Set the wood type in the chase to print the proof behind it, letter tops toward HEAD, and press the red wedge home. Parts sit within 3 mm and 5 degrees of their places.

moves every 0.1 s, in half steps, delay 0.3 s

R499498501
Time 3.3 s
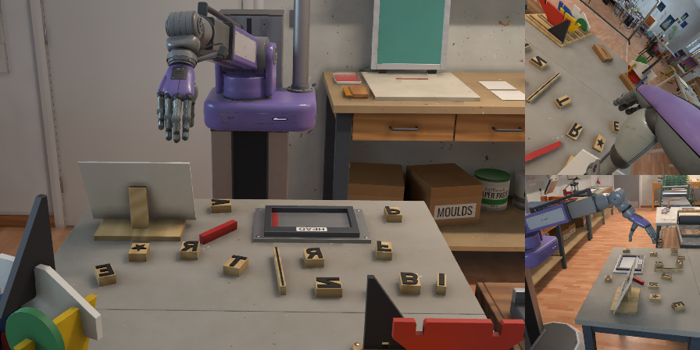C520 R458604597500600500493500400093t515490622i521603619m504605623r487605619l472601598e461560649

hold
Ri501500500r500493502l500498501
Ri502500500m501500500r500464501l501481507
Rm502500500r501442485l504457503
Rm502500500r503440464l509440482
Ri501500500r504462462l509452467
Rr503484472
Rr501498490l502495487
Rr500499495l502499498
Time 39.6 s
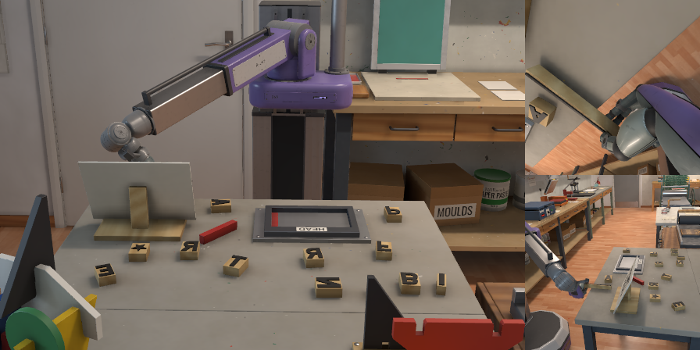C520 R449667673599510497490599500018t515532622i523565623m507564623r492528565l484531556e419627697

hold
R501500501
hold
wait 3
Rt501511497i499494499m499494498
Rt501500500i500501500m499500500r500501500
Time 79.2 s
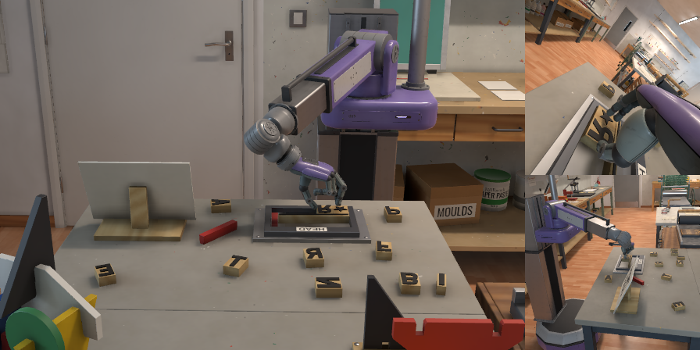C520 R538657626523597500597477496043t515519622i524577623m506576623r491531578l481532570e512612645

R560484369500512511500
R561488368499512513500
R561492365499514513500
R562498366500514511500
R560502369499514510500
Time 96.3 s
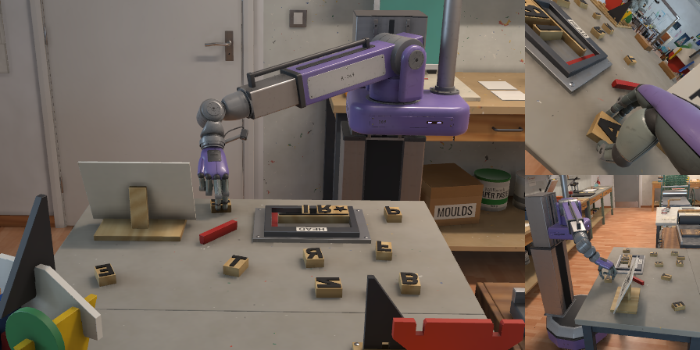C520 R473665645500600497511497401039t515520622i524574623m506574623r492531578l482532571e488611685

R501484501t502520494i499489498m500490497r500499496l502499496
R501454501t502523494i499487498m500488497r500499496l502500496
R514436485500520500500r500499496l502500496
R537440461500552500500r500499496l501499496
R556458443500582500500m499489497r500499496l500499496
R569474441500596500500r500499496l500499496
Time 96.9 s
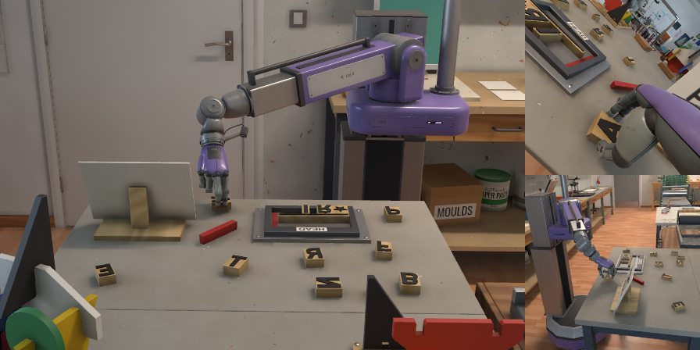C520 R473662645500600497511497401037t515520621i524571623m507572622r492530574l483531566e489609685

R573482448500600500500r500499496
R576488457499598501500r500499496l500500498
R577492465499596501500
R581498472499596501500t503523493r500500497l500501499
R583500479500594503500
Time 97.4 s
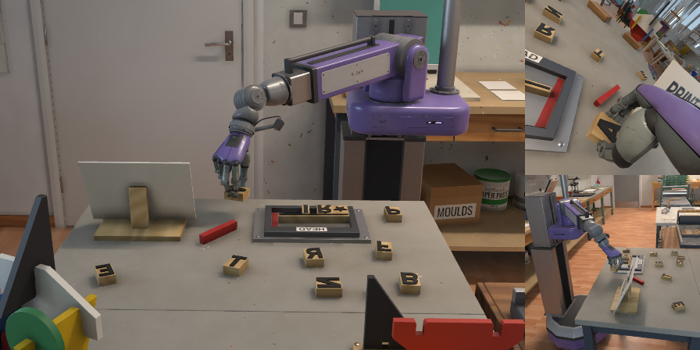C520 R486653634500600499451499413037t515519622i524571623m506571623r492528569l484530559e516600676

R580504488500588503500
R573508495500578503500r500501497
R558514500501560501500
R541516500501542501500
R521512501
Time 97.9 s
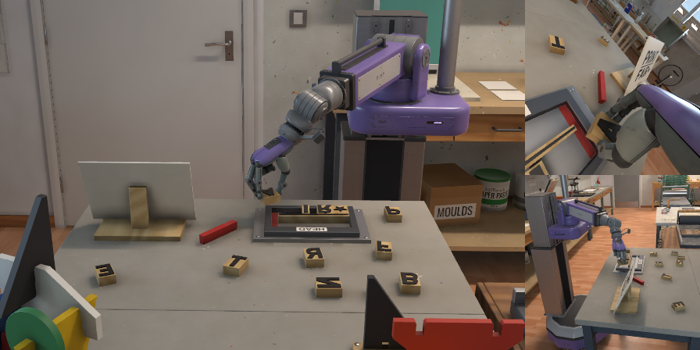C520 R506653628498600499402497479037t515520622i524571623m506571623r492528566l483531557e549600658

R507506501501508499500
hold
hold
hold
hold
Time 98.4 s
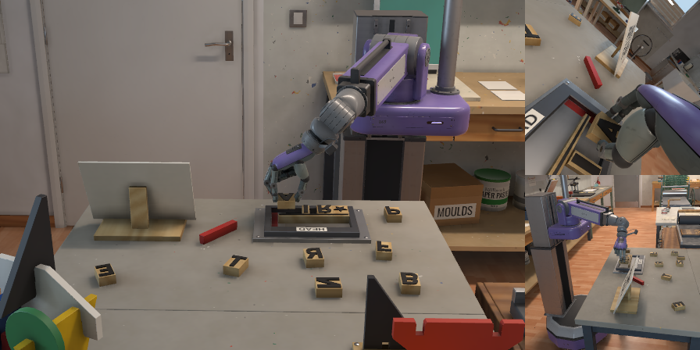C520 R513655628496600500400496504037t515520622i524571623m506571623r492529564l483531557e554602653

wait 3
R497508500
R494518500500502500500
R494520500
R499514501
R501514501
R501514501
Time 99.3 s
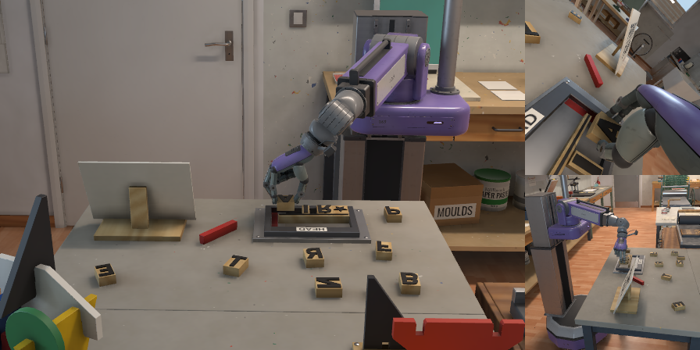C520 R513657628497600500400497505037t515520622i524571623m506571623r492529564l483531557e553605652

R500514500
R500512500
R499508501
R499504501
hold
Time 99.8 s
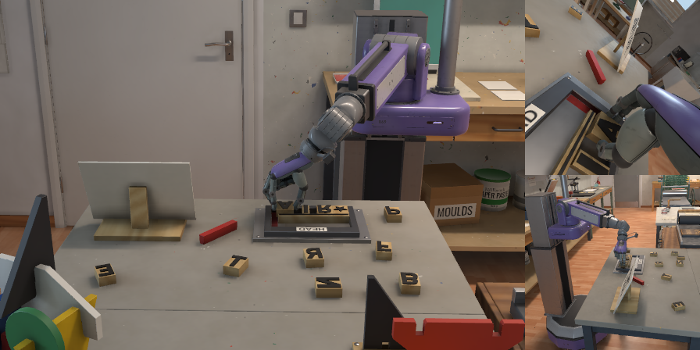C520 R513661628497600500400497505037t515520622i524571623m506571623r492529564l483531557e553607652

hold
hold
Rt501511498i499493499m500494498r500500499
Rt499500500i500499500m499500500r500500501l499500500
Rt500499500i500501500m500501500r499500500l500500499
Ri500501500m500501500r500500499l501500500
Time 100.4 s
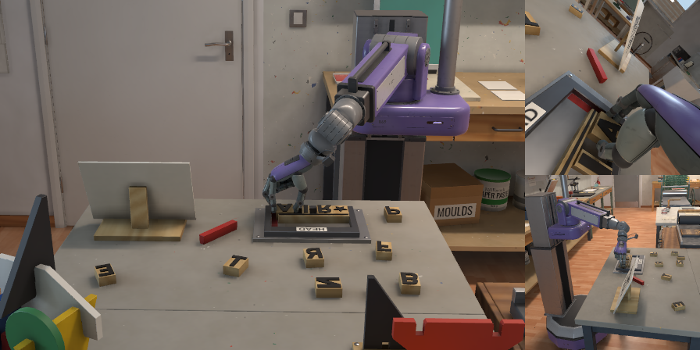C520 R513662628497600500400497505037t515519622i524571623m506571623r492529564l483531557e553608652

Rt501500500i500501500m500501500r500500499l501500500
Ri500501500m500501500
Rt500496500i500505500m500505500r500500501l500500501
Ri500507500m500505500r500501507l500500506
Rt499498500i499505500r499501506l500499508
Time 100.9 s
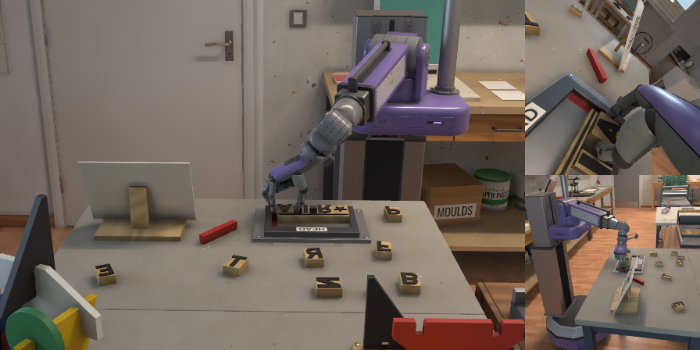C520 R513662628497600500400497505041t516517622i524573623m506573623r492529564l483531556e553608652

Rt500501500l500500506
R500498500500500492500t500503500r499501503l500500506
R497496500501498479500t500502500m500502500r500501503
R497494500499498472500r500501503l500500504
R496492499498498470500i500499500r500501503
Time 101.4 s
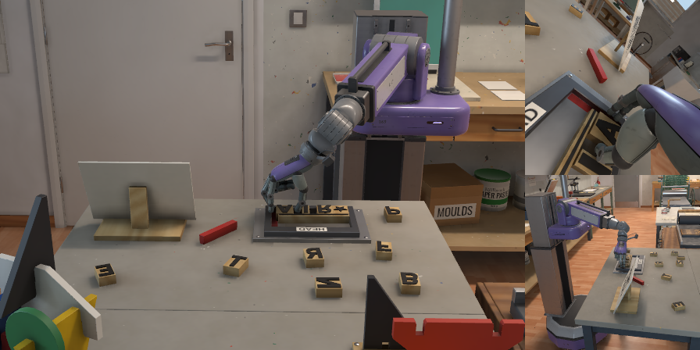C520 R513662628498600500400498505048t515515622i523579623m506578623r492530572l482531564e553608652

R503494500499498477500r500501503l500501502
R514496500i500498499l500501502
R524498501l500501502
R528500499m500499500l500501502
R527500501
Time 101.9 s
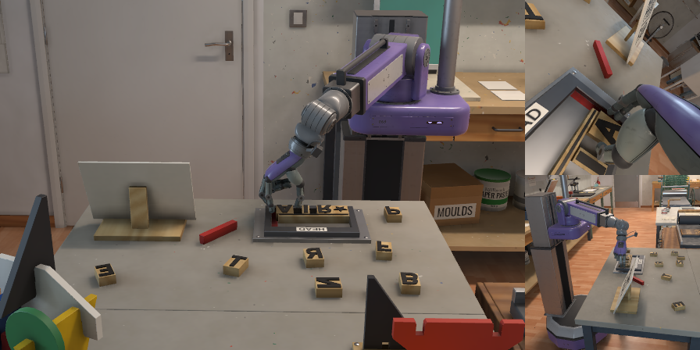C520 R514661628517598500402517503048t515516622i523579623m506579623r492531577l482531568e545603652

R527498501
R528498499i500500501l500501501
R527498498
R523500499
R516500501
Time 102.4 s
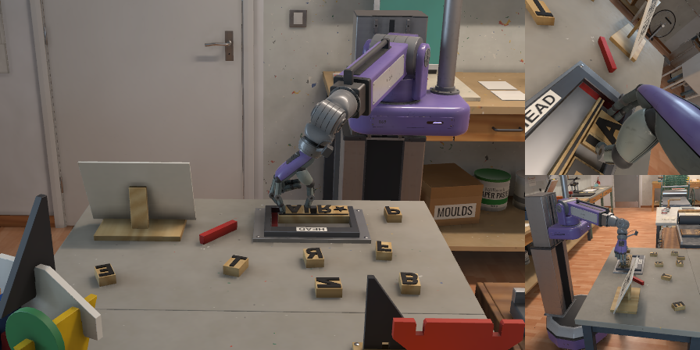C520 R521661628517599500402517503047t515516622i523578623m506578623r492532578l482532570e551603652

hold
hold
hold
R497494500i500499499
R496488499
R508474488499502501500
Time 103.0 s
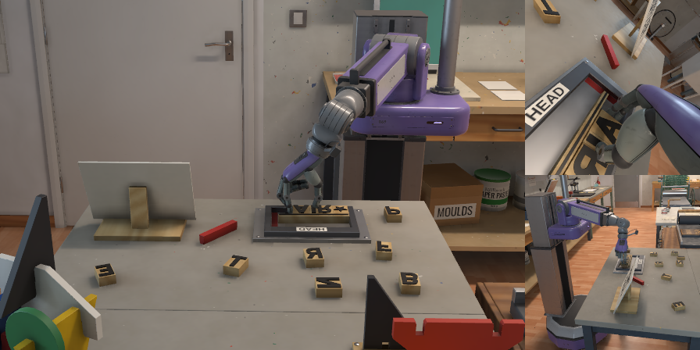C520 R524661627517598500402517503048t515516622i523579623m506579623r492532578l482532570e554603652

R525460471500502503500
R555460442499504507500
R577468416500506511500
R596480398500508511500
R601484392502508513500
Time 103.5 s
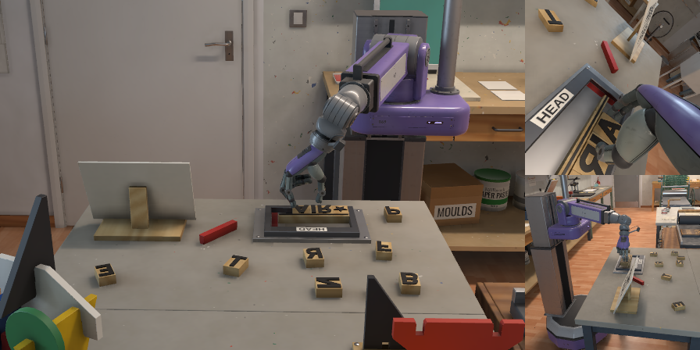C520 R528654622515599500401515504047t515516622i523578622m506578623r492532578l482532570e558598647

R604492389500506511500
R600498391499506513500
R592504400500506511500
R582508410500506511500
R564514431
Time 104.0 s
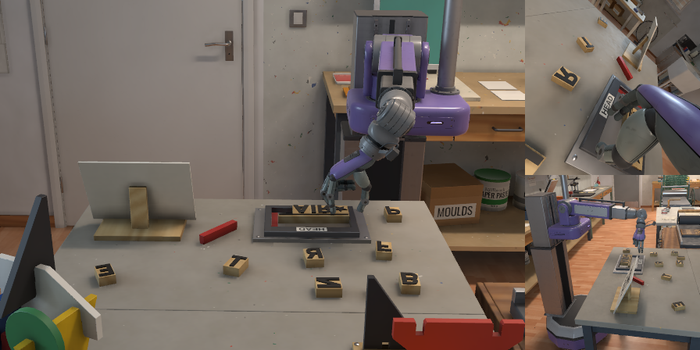C520 R549651599505600500401505510047t515516622i523578622m506578623r492532578l482532570e576597627

R544516453499502504500
R523512478
R507504493500502500500
hold
R497498503
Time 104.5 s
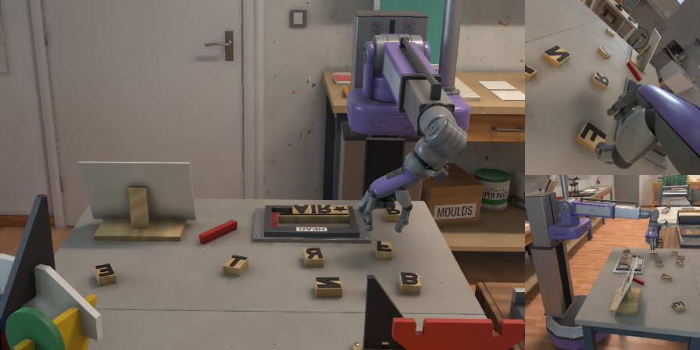C520 R566654581497600500401497514047t515516622i523578622m506578623r492532578l482532570e595602606

hold
hold
hold
R497498503
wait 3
R497514500500498500500m500499500
R497532500t500506499i500497500m500496499r500499499l501500499
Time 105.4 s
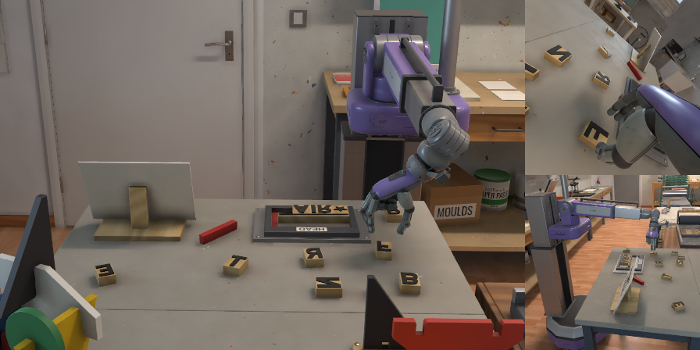C520 R566654581498600500401498515047t515516622i523578622m506578623r492532578l482532570e595602605

R497544500t500501500i500500501m500499500r500499500l501500500
R499544501t500504500i500498501m500498500
R499536501t500498500i500501500m500502500l500500501
R499524501
hold
hold
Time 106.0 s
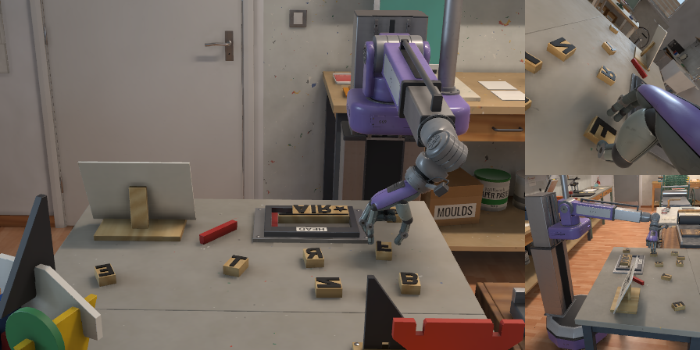C520 R565663581498600501401497514042t515520622i523576623m506576623r492531578l482532570e595610605

hold
Rt500501500i500499500m500499500
Rt500505500i500495500m500496500
Rt500508500i500492500m500492500
Rt500510500i500490500m500490500
Rt500502500i500499500m500499500r500500499
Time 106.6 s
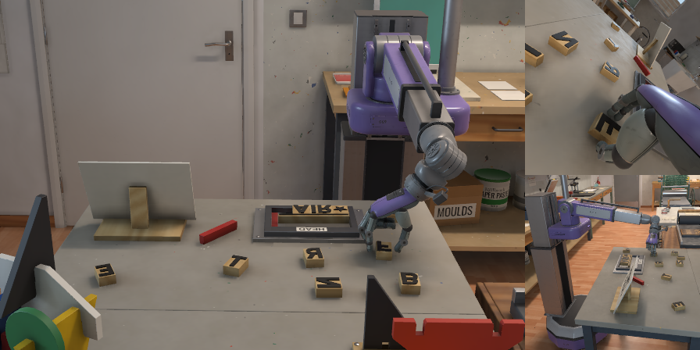C520 R565665580498600500401498514042t515519622i523576623m506576622r492531578l482532570e595611605

Rt501509498i500497500m500497499r500499497l501500498
Rt502518494i499493498m500493497r500499496l501499496
Rt502520493i499490498m500490497r500499496l502499496
R499494501t502520493i499487497m500488496r500499496l502499496
R497468503r500499496l502500496
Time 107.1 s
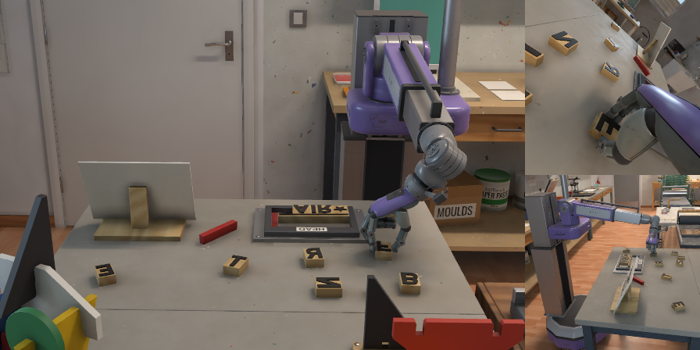C520 R565665580498600500401498514030t516526621i524571623m506571622r492530576l482532568e595611605

R492442509r500499496l501499496
R460436537500498500500r500499496l501499496
R423450567500496500500m499489497r500499496l500499496
R395468591500494500500r500499496
R388478598500494500500r500499496
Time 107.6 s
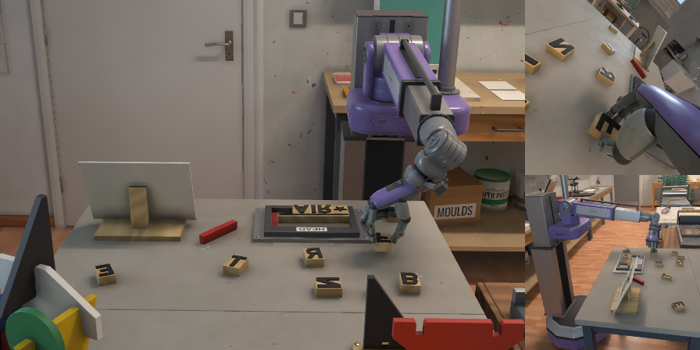C520 R564658581498600500401498513029t516526621i524570623m507570622r492529572l484531562e595607606

R386486601499494501500
R387492600499494501500r500500497l500501499
R387496600
R388500598501494501500
R395506591
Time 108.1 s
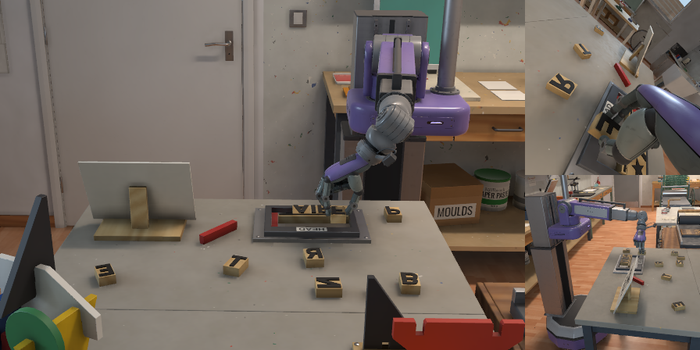C520 R537652605498600500400498508029t516526621i524570623m507570623r492528567l483530558e572600631

R408510581501496501500r500501498l501500500
R427514563500496503500
R450516544
R475512523
hold
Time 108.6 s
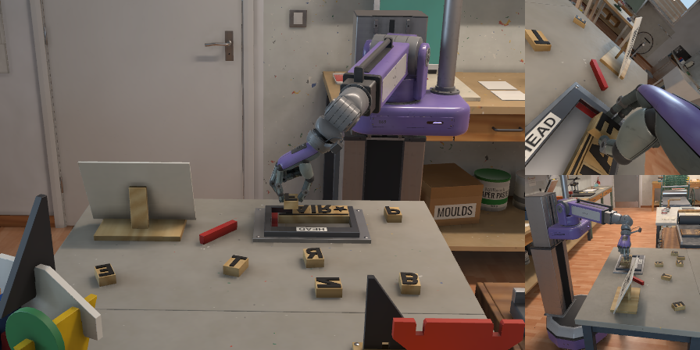C520 R513654626498600500400498504029t516526621i524570623m507570623r492528565l484531557e553601651

R499500501
hold
hold
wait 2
R501498499
hold
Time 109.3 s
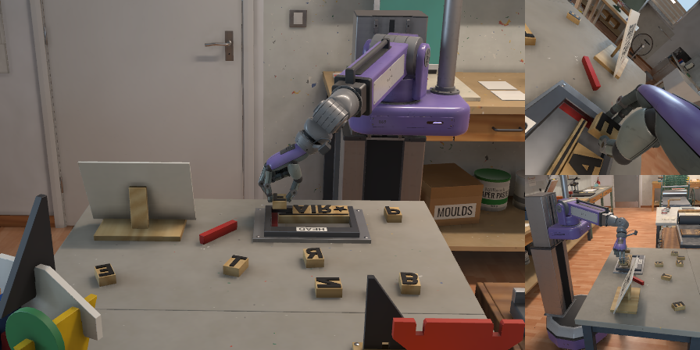C520 R510655628497600500400497503029t516526621i524570623m507570623r492529565l484531557e551602653

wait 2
R500508500503502497500
R499518499504502496500
R499520499
R500516500
R500512503
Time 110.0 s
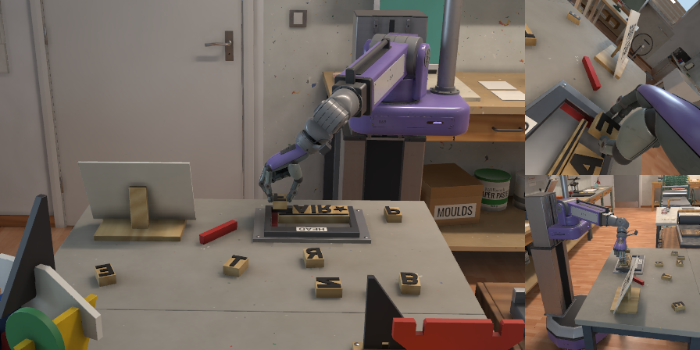C520 R510656628498600501400498504029t516526621i524570623m507570623r492529565l484531557e551603652

R500512503
R499512501
R497512500
R497508500
R497504500
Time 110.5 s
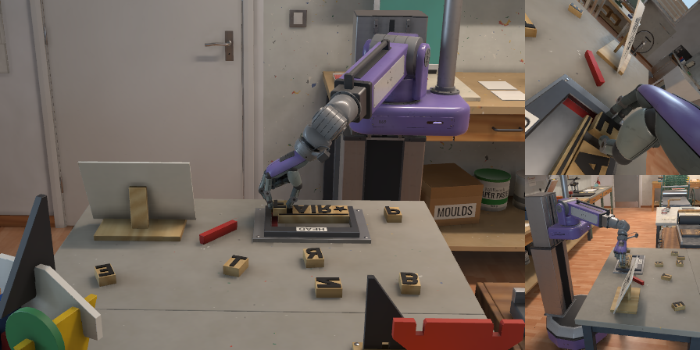C520 R510660628499600502400499504029t516526621i524570623m507570623r492529565l484531557e550606651

hold
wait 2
Rt501510497i499494499m500494498
Rt500499500i500499500m500499500r500501500
Ri500501500m500501500r500500501
Ri500501500r500500499
